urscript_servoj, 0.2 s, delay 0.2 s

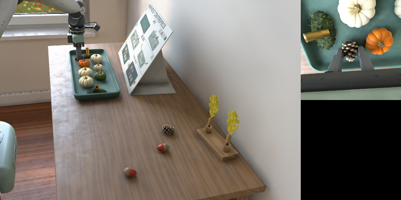R joints 22 55 -21 66 20 62 48, 594 -357 32, 0 0 -100, -100 3 0, 31. Torso joints 390. Camera -767 -252 635, 81 -28 -52, -29 -96 6
servoj([0.3763, 0.9570, -0.3741, 1.1548, 0.3449, 1.0887, 0.8351])
rq_move(183)
set_torso([0.390])

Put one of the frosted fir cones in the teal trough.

servoj([0.3767, 0.9626, -0.3726, 1.1581, 0.3466, 1.0792, 0.8340])
rq_move(148)
